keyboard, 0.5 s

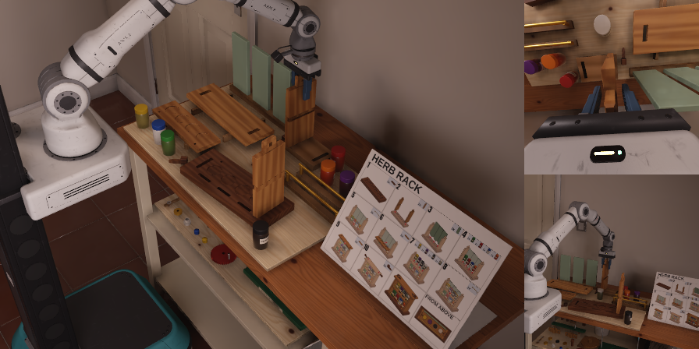R 113 1101 1673, 0 100 -1, -60 0 80, 37. Base. Camera 1310, 0 65 76, 100 0 0

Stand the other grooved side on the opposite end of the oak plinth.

> x37
